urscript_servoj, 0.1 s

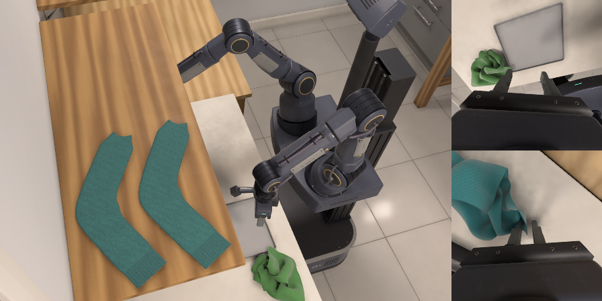R joints -11 46 -29 83 8 46 39, 567 -259 17, 12 8 -99, -79 -59 -14, 21. L joints -63 17 -74 111 -4 61 -28, 376 265 153, 0 0 -100, -35 -94 0, 60. Torso joints 463. Base. Camera 724 866 1466, -20 -54 -82, -95 30 3
servoj([-0.1964, 0.7979, -0.4999, 1.4467, 0.1447, 0.8053, 0.6751]) # right
rq_move(206) # right
servoj([-1.1081, 0.2997, -1.2970, 1.9354, -0.0638, 1.0646, -0.4912]) # left
rq_move(115) # left
set_torso([0.463])
set_base([0.000, 0.000, 0.0000])

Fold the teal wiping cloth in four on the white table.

servoj([-0.1964, 0.7986, -0.4997, 1.4452, 0.1448, 0.8065, 0.6756]) # right
rq_move(254) # right
